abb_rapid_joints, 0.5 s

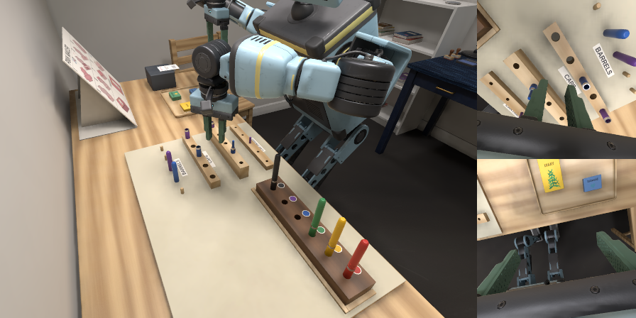R joints 150 52 -81 128 -56 103 -98, 340 -207 244, 0 0 -100, 0 -100 0, 110. L joints 139 39 -100 99 -76 88 -79, 527 188 127, 0 -1 -100, 67 -74 1, 26. Torso joints 344. Base. Camera 759 741 534, -38 -68 -63, -88 47 2
T_ROB_R: MoveAbsJ [150.2,52.2,-81.0,128.4,-55.7,102.6,-98.4], vmax, fine, tool0;
T_ROB_R: g_MoveTo 110.0;
T_ROB_L: MoveAbsJ [139.0,38.7,-100.2,98.8,-76.4,88.4,-78.9], vmax, fine, tool0;
T_ROB_L: g_MoveTo 26.3;
Set_torso [343.8];
Set_base [0.0,0.0,0.0];

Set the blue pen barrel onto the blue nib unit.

T_ROB_R: MoveAbsJ [150.2,52.2,-81.1,128.5,-55.8,102.5,-98.4], vmax, fine, tool0;
T_ROB_L: MoveAbsJ [138.2,29.2,-104.2,77.1,-74.4,87.3,-30.3], vmax, fine, tool0;
Set_base [-0.1,0.1,0.0];
